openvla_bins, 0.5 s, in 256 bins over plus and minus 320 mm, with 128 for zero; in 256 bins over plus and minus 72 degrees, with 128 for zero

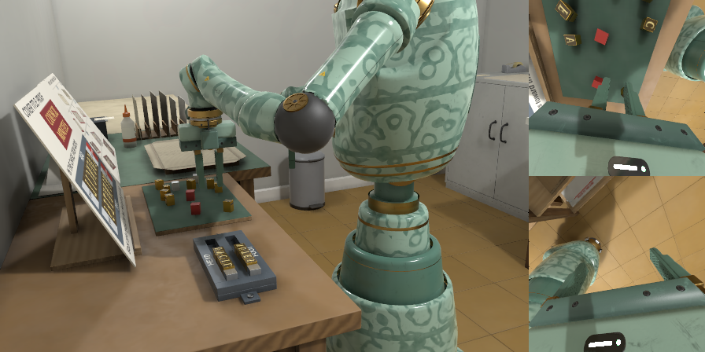R 95 -54 1649, 5 96 28, 4 -29 96, 110. L -111 11 983, 4 96 29, 97 -11 22, 26. Base. Camera 1181, -5 -95 -29

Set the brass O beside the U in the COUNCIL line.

128 128 128 128 128 128 255 121 119 175 129 133 129 60 128 128 128
